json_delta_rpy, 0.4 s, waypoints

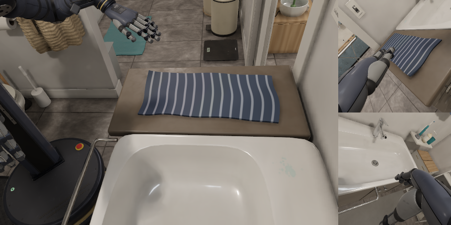R 553 102 1092, 0 0 -100, 100 0 0, 96, tips 15 -12 123, 21 106 124, 4 106 125, -13 107 122, -28 104 102. L 266 524 940, 18 6 -98, -92 -35 -19, 29, tips 56 -104 74, 27 -143 97, 4 -153 102, -18 -145 98, -40 -123 85. Camera 980 195 1434, -58 34 -74, 61 78 -12

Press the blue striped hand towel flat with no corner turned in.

{"done": true}
